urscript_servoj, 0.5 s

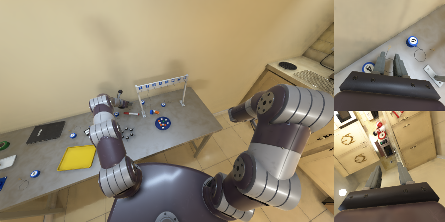R joints 13 10 24 117 64 -65 -103, 443 -459 333, 36 -91 -19, 14 25 -96, 46. L joints 35 70 10 57 71 35 70, 637 444 41, 66 -20 -73, -29 -96 0, 25. Torso joints 755. Base. Head 9 51. Camera 18 12 775, 62 9 -78, 15 -99 0
servoj([0.2209, 0.1792, 0.4245, 2.0340, 1.1170, -1.1269, -1.8008]) # right
rq_move(132) # right
servoj([0.6072, 1.2141, 0.1746, 0.9977, 1.2351, 0.6029, 1.2276]) # left
rq_move(186) # left
set_torso([0.755])
set_base([0.000, 0.000, 0.0000])
set_head([0.1488, 0.8933])

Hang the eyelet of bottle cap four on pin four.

servoj([0.2211, 0.1781, 0.4249, 2.0352, 1.1166, -1.1275, -1.7999]) # right
servoj([0.5759, 1.3735, 0.0662, 0.8418, 1.1076, 0.6472, 1.3826]) # left
rq_move(188) # left
set_base([0.000, 0.000, -0.0005])
set_head([0.1458, 0.8933])
